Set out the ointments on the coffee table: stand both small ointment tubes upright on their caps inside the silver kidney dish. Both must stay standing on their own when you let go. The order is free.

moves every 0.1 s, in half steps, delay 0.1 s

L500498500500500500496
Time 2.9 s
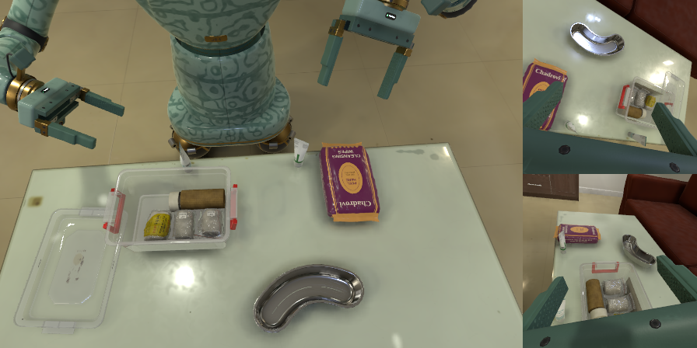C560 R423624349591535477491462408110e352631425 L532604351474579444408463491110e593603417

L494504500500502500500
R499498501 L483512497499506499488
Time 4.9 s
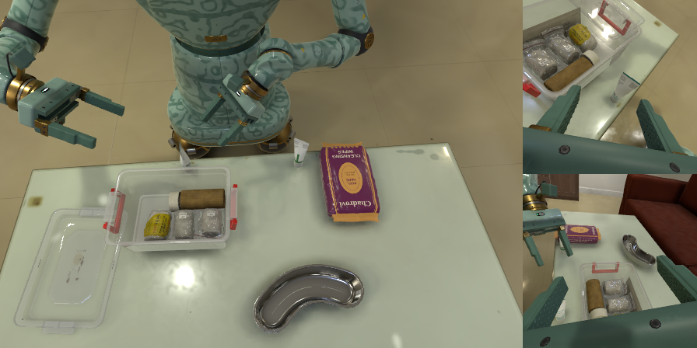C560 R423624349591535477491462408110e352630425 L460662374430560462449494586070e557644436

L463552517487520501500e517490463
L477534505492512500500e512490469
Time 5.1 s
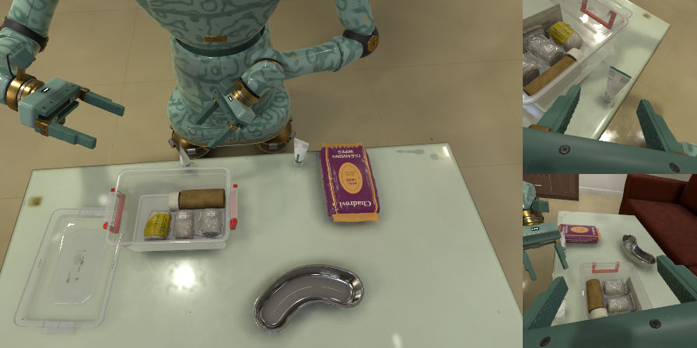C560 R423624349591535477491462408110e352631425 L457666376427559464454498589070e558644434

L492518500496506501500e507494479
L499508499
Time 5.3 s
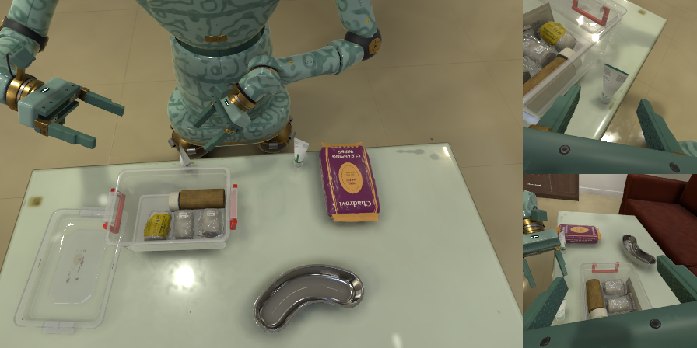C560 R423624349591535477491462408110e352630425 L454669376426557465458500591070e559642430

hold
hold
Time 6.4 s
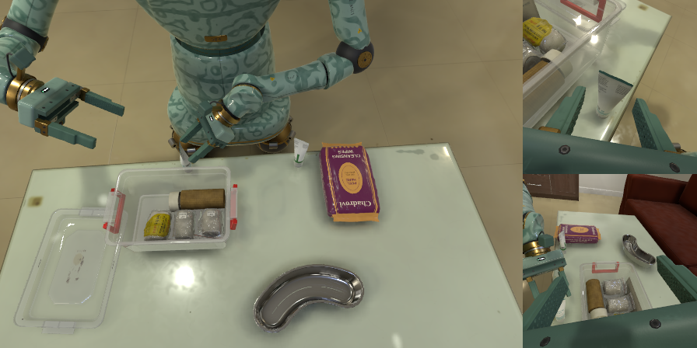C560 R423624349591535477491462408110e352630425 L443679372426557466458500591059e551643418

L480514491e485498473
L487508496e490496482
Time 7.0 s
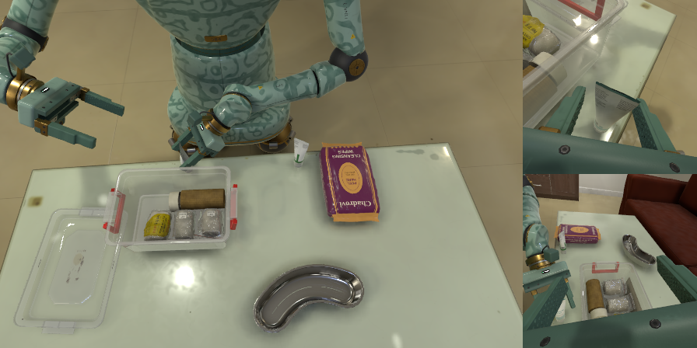C560 R423624349591535477491462408110e352630426 L438684370426557466458500591059e547642412

hold
hold
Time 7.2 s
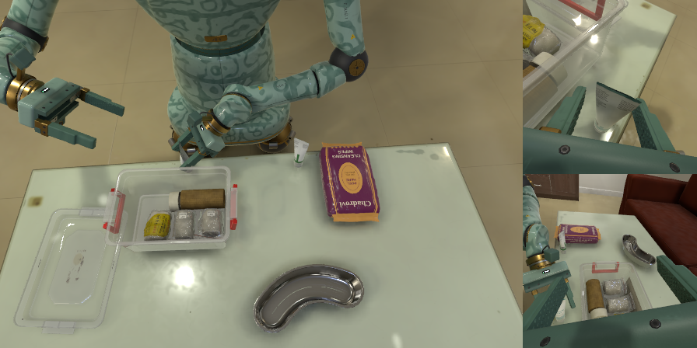C560 R423624349591535477491462408110e352630426 L438684370426558466458500591044e547642412

hold
hold
L499500501499500501494
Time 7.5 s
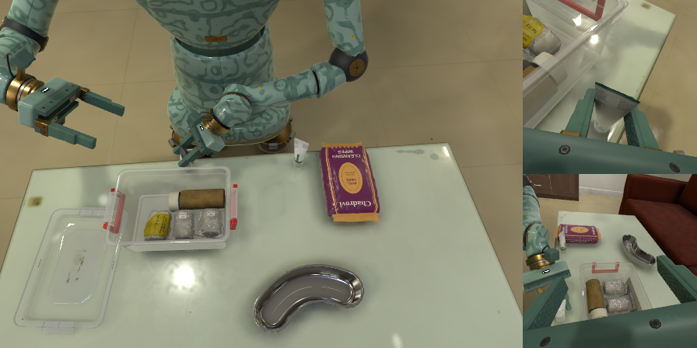C560 R423624349591535477491462408110e352630426 L438683370426558466458500591034e547642412

hold
L501500501500500500500
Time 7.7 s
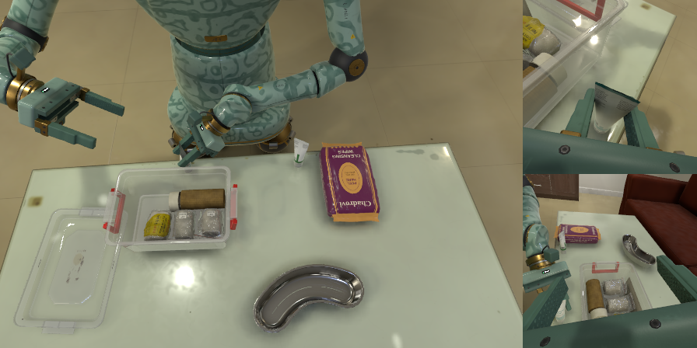C560 R423624349591535477491462408110e352630426 L438683370425557466458500591034e547643412

hold
hold
L500488500
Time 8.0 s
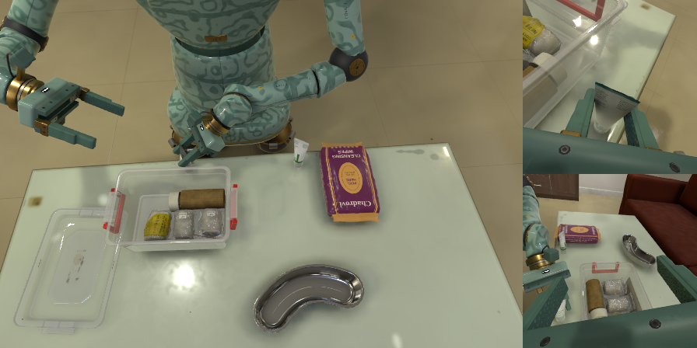C560 R423624349591535477491462408110e352630426 L438683370425557466458500591034e547643412

L501472499e507492482
L501446496500498500500e512486472
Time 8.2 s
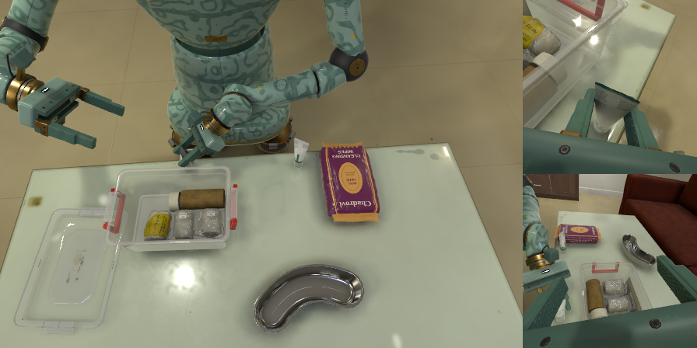C560 R423624349591535477491462408110e352630426 L438683370425557466458500591034e547642412

L503426494500494500500e510486476
L504406490500490500500e503492486
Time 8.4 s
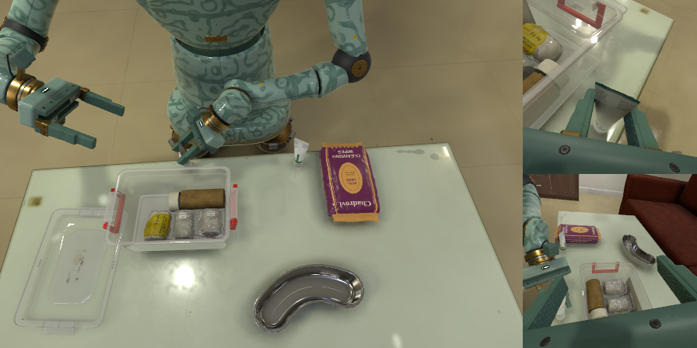C560 R423624349591535477491462408110e352631425 L438678370426557466458500591034e549641409

L509398486500486500500e496496490
L519398473500484500500e497494486
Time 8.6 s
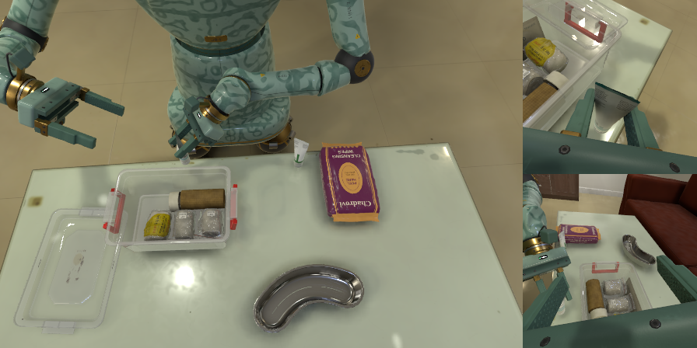C560 R423624349591535477491462408110e352631425 L439669369427557463455500589034e549640407

L529406458499482501500
L543426438499480501500
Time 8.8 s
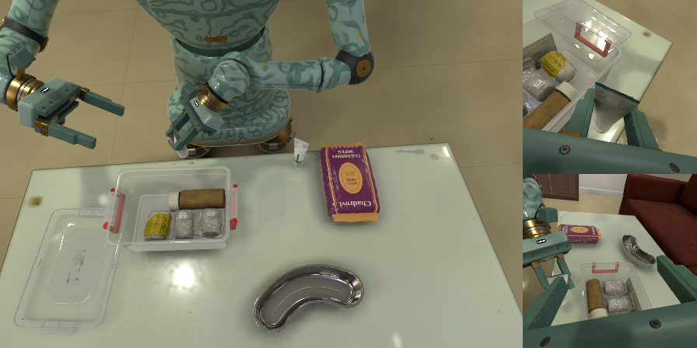C560 R423624349591534477491462408110e352631425 L441658366429558459450500587034e549639406

L555446424500478500500
L563468416500476500500
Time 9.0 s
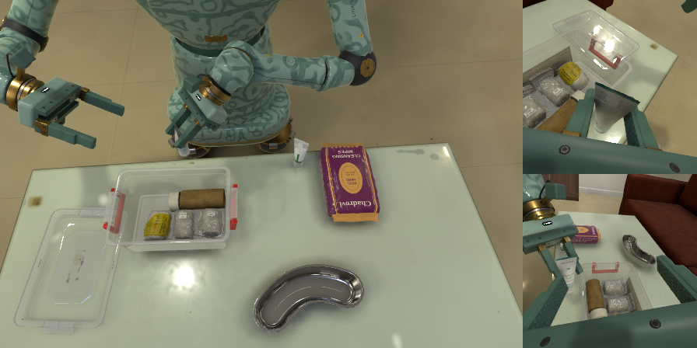C560 R423624349591534477491462408110e352631426 L445650360432557454444500583034e550638403

L567486412499474499500
L570496412499474499500e523488497
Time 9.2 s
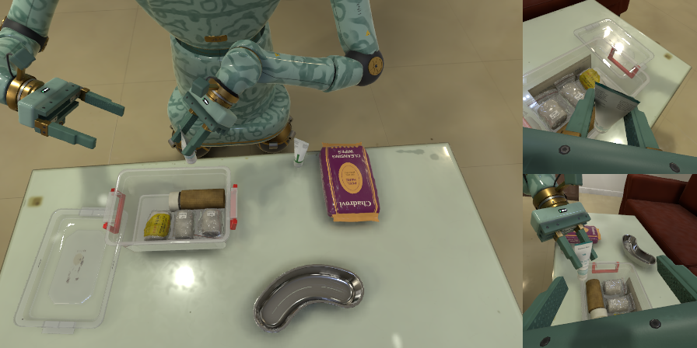C560 R423624349591534477491462408110e352631426 L453646349437557447435500576034e555634400

L572498410500474500500
L570500412499472501500
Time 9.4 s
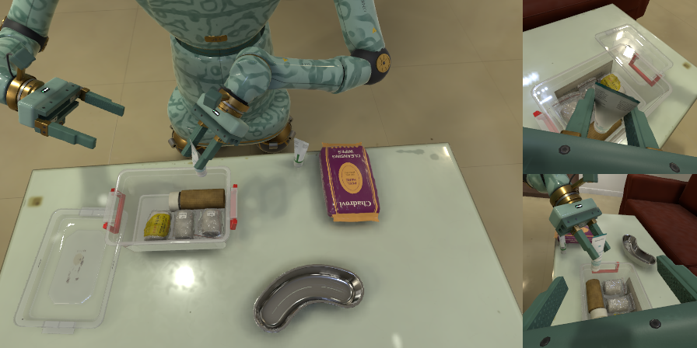C560 R423624349591535477491462408110e352631426 L459646342441558443430500572034e556633400

L572500410497472500500
L570498412499472499500
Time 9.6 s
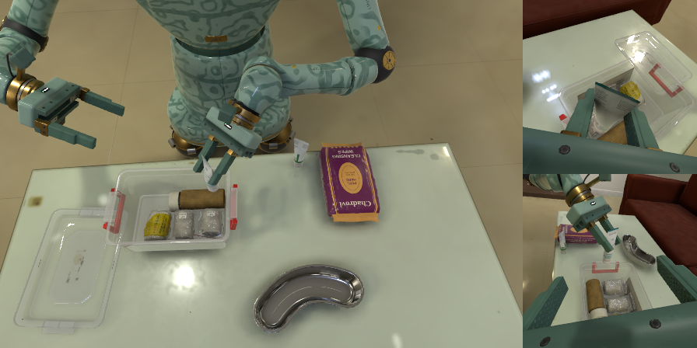C560 R423624349591535477491462408110e352631426 L466647333447557438424500565034e558632399

L570498412500472500500
L570500414500474500500
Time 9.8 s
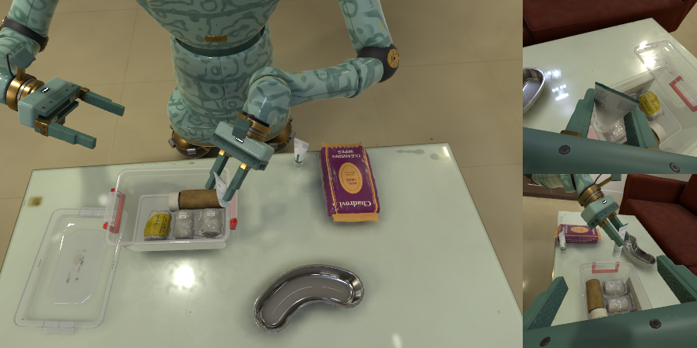C560 R423624349591535477491462408110e352631425 L473647323453557433418500557034e559630398

L572500413499474499500e497490486
L570502414499476499500e493490484
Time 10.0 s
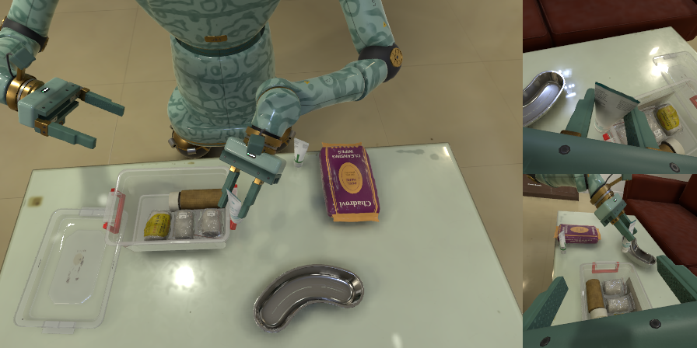C560 R423624349591535477491462408110e352631425 L480647314460557429413500549034e559628396

L570504414500476500500e492488480
L567518417500478500500
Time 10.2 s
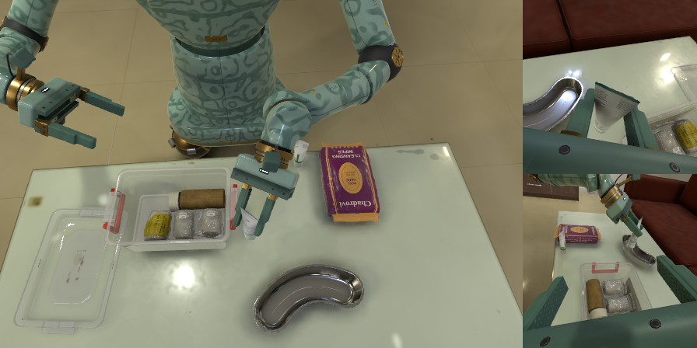C560 R423624349591535477491462408110e352630426 L488647305467557425409501541034e559627394

L563536424500480500500
L556558434499480499500
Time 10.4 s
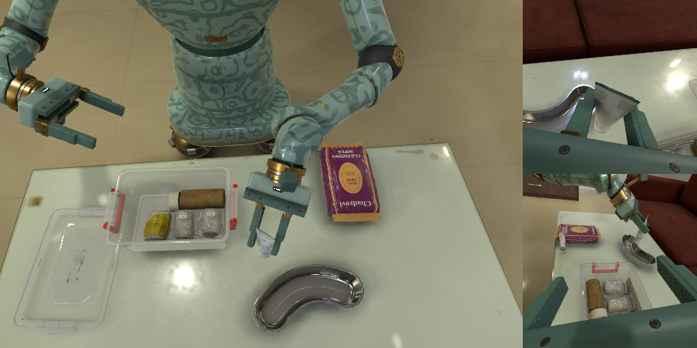C560 R423624349591535477491462408110e352630426 L496650294474558423405500532034e557625391

L546570447497482500500
L532572464497488500500
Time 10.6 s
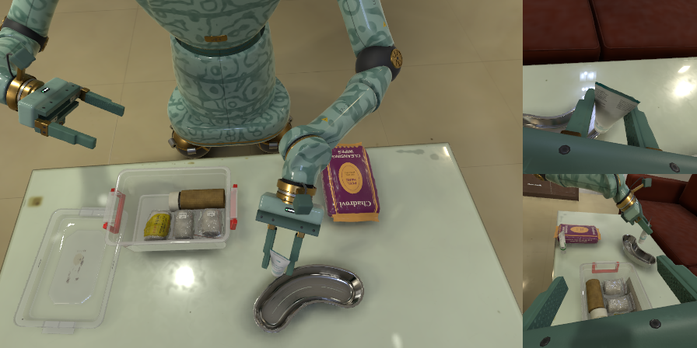C560 R423624349591535477491462408110e352630426 L501654288478558421404500527034e555625390

L520564478500492500500
L511546489
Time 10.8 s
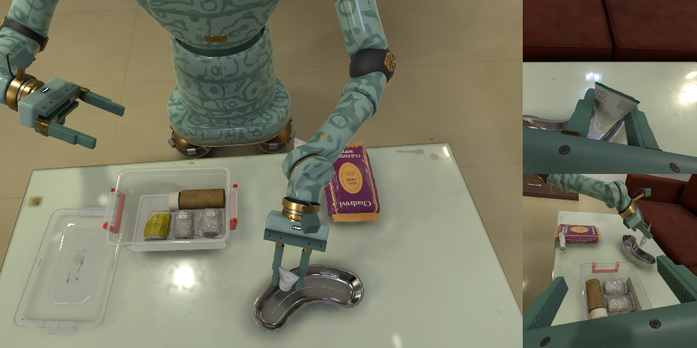C560 R423624349591535477491462408110e352630426 L505662283482557420402500522034e552626389

L504530496
L500514500
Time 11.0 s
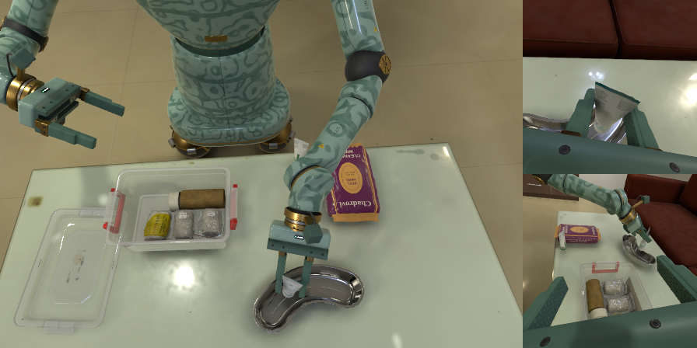C560 R423624349591535477491462408110e352630426 L506668282483557420402500520034e550627389

L499504501
hold
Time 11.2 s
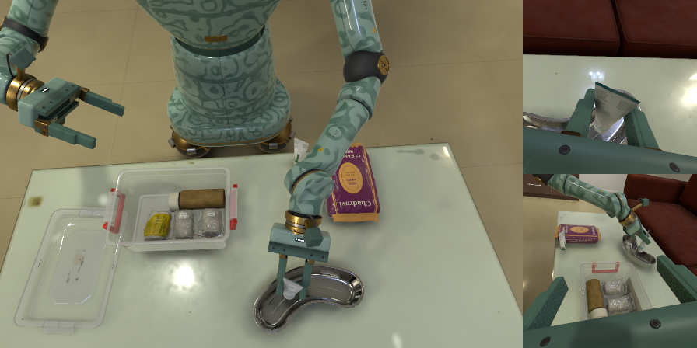C560 R423624349591535477491462408110e352630426 L506669281483557420402500520034e550627389

hold
hold
hold
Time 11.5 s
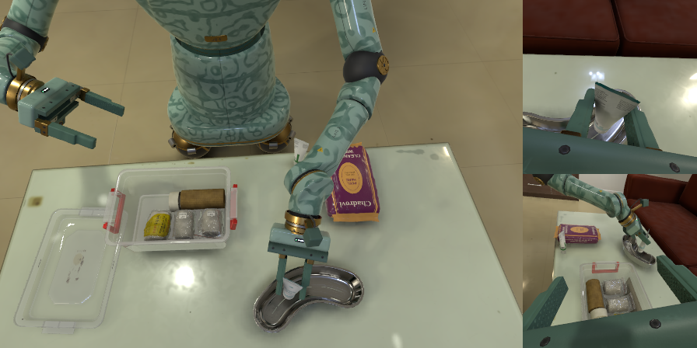C560 R423624349591535477491462408110e352630426 L506670282483557420402500520034e550627389

hold
L499496501
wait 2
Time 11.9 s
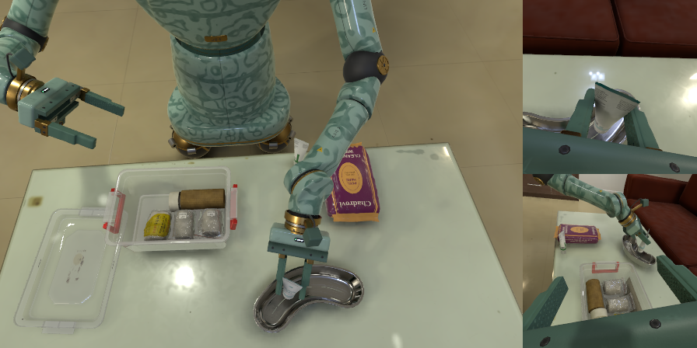C560 R423624349591535477491462408110e352630426 L506669282483557420402500520034e550627389

hold
L500510500
L499522501500498500500
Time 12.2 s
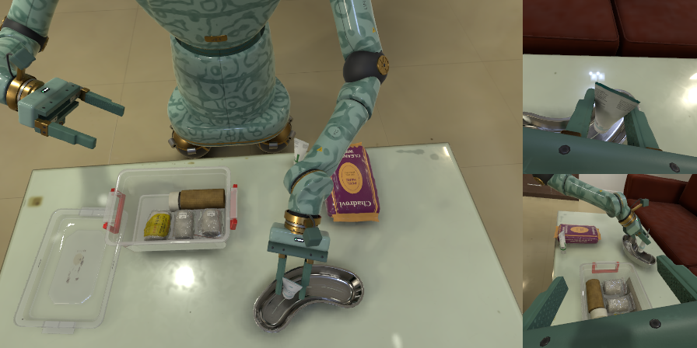C560 R423624349591535477491462408110e352630426 L506669282483557420402500520034e550627389

L499538501
L497546500
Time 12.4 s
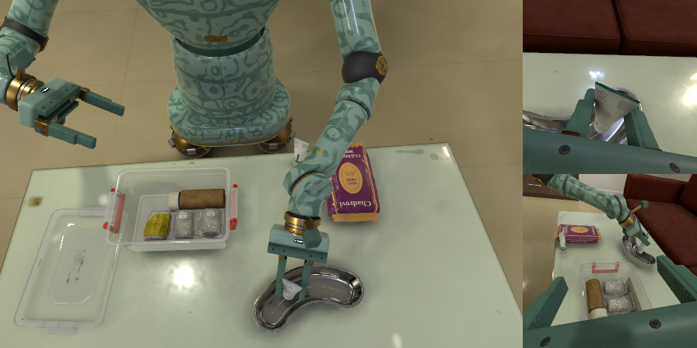C560 R423624349591535477491462408110e352630426 L506672282484558420402500520034e549628389

L497544500
L499534501
